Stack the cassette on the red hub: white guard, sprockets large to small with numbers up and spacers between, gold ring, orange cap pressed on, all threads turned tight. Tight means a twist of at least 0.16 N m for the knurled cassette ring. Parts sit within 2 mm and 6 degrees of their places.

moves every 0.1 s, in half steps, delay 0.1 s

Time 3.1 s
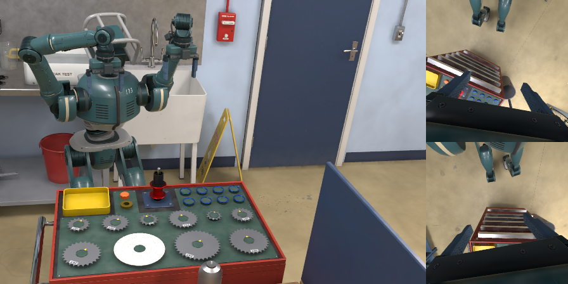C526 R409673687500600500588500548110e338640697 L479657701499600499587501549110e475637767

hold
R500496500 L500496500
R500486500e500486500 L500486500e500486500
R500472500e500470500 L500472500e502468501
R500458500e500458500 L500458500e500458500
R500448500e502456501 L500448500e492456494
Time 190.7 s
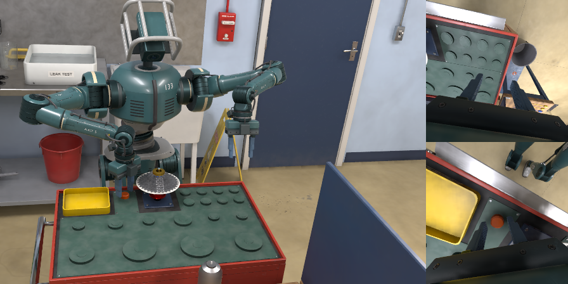C526 R441735606500600500558500581044e369663609 L541700627506597476598499521061e571645708

R500510500
hold
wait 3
R502502501501500498476
hold
hold
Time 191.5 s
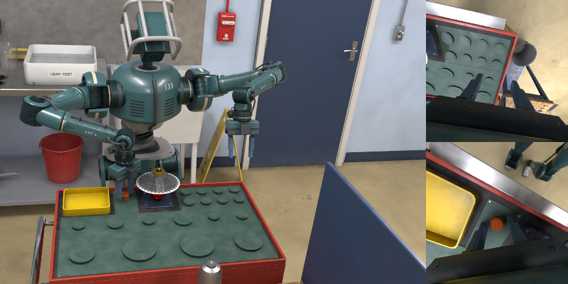C526 R442737606500600501558499581044e368664609 L541700627506597476598499521061e571645708

hold
hold
hold
hold
hold
hold
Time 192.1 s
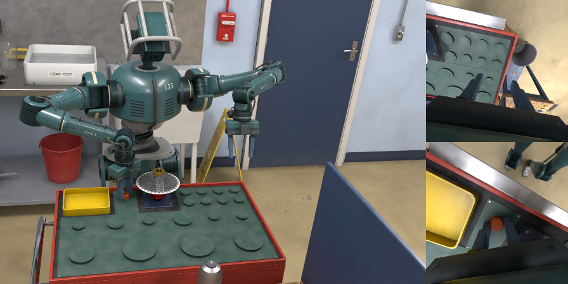C526 R442737606500600501558499581029e368664609 L541700627506597475598499521061e571645708

hold
R500498500
R500484500
R500468500
R499442502499500502500e495470507
R500420500e496460509
R502406501e495458511
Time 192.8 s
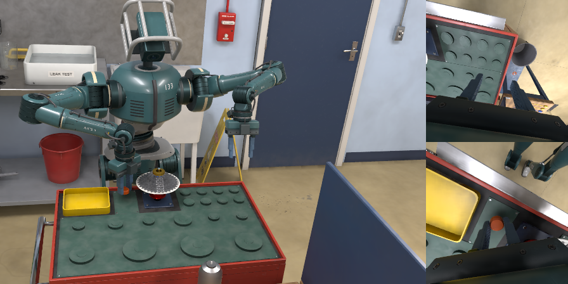C526 R442728606500600500559500581029e368658610 L541700627506597476598499521061e571645708

R506398500e502454512
R523402501
R548412500
R575440500
R595470500499500502500
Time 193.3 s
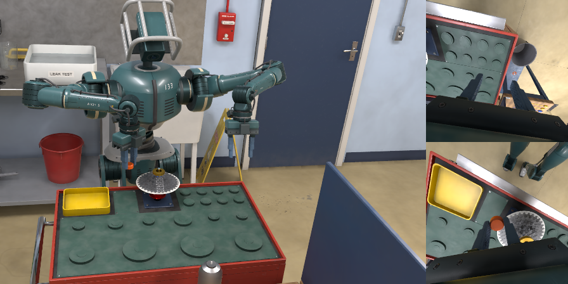C526 R449703606500600500559500581029e376648611 L541700627506597475598499521061e571645708

R595494500
R584506500e583494493
R559514498e555500497
R533518498e531504498
R513514499
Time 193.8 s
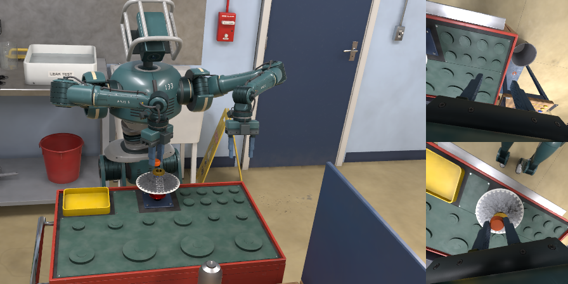C526 R469703606499600500559501581029e395646609 L541700628506597476598499521061e571645708

hold
R500500500
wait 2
R500502500
R500506500
R498510499
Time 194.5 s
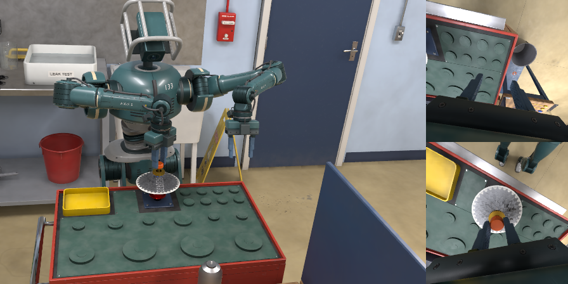C526 R470704606499600500559501581029e396647608 L541700627506597475598499521061e571645708

R499510497
R500510500
R500512500
R500516500
R500516500
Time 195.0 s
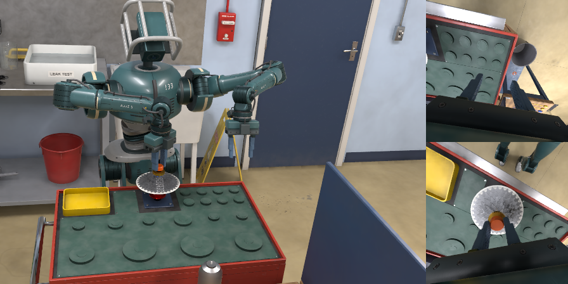C526 R470707606499600500559501581029e396648608 L541700627506597475598499521061e571645708

R500514500
R498518499
R498518499
hold
R498512499
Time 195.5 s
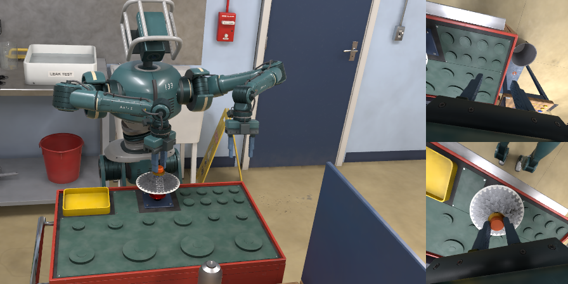C526 R470708606500600499559501581029e396649608 L541700628506597475598499521061e571645708

R498504499
R498498499
R498494499
R498492499
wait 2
R498496499
R498498499500500500510
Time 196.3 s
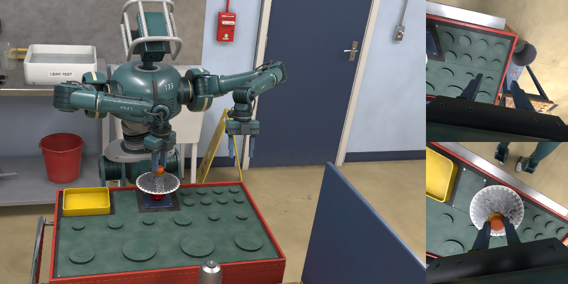C526 R470708606499600500559500581029e396649608 L541700627506597476598499521061e571645708

R498500499
hold
hold
R500496500500500500521
R498484499498504499500
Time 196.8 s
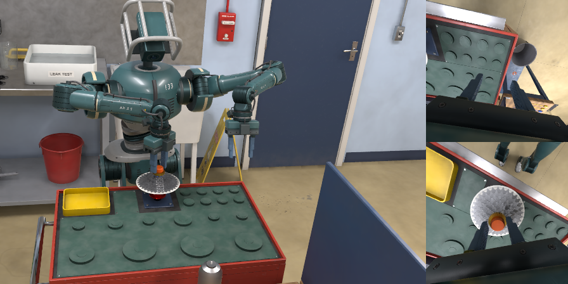C526 R470707606499600500559500581048e395649608 L541700627506597476598499521061e571645708

R493468495495508496500
R476454484492516493500e463474511
R454448469489522489500e438474516
R430458454487524488500e415486517
R416476446487524488500e404502517
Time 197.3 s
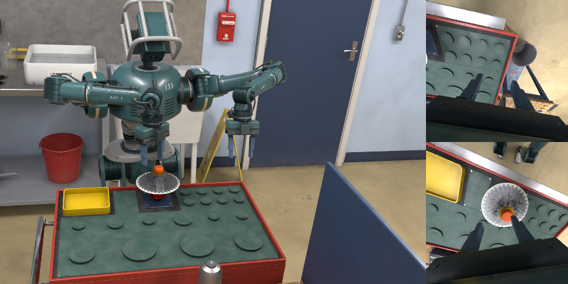C526 R461697600506599492570502571060e383644611 L541700628506597476598500521061e571645708

R409488442487524488500
R410498444489522489500
R419508450490520492500
R429514456491518494500
R452520470493512495500
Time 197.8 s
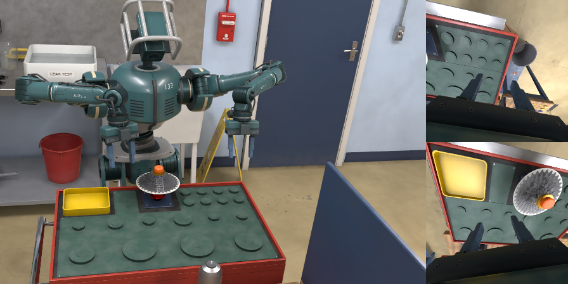C526 R439697586512597480583501556060e360650616 L541700627506597475598499521061e571645708

R474520483497506497500
R490514492
hold
hold
hold
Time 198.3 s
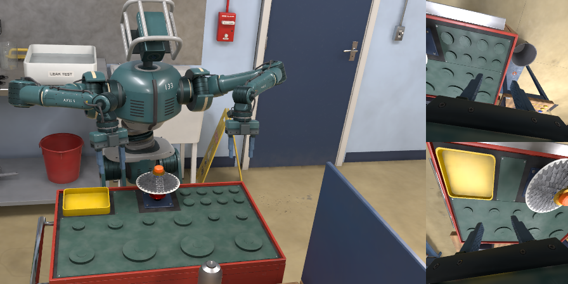C526 R435700584513597479584500554060e356653617 L541700627506597476598499521061e571645708

hold
hold
hold
hold
hold
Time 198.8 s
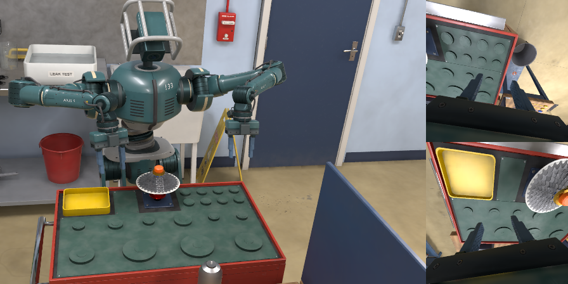C526 R435700584513597479584500554060e357653617 L541700627506597475598499521061e571645708

hold
hold
hold
hold
hold
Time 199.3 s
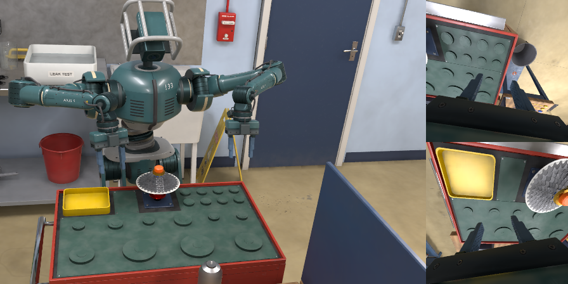C526 R435700584513597479584500554060e357653617 L541700627506597475598499521061e571645708

done
